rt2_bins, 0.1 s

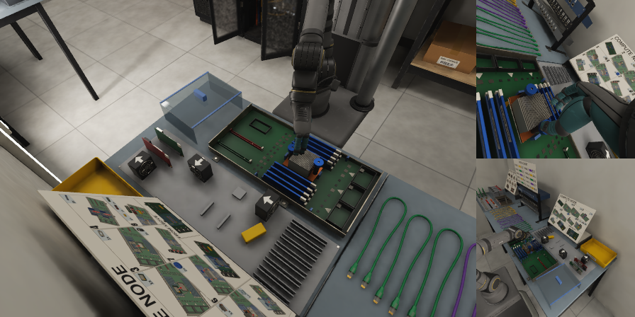R 387 130 108, -1 1 -100, 88 47 0, 36, tips 13 16 105, 17 64 105, 4 64 105. Base. Camera 822 309 684, -42 -40 -81, -63 77 -5

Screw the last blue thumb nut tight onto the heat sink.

0 128 126 128 128 128 155 143 128 128 128 128 128 128 128 128 128 128 128 128
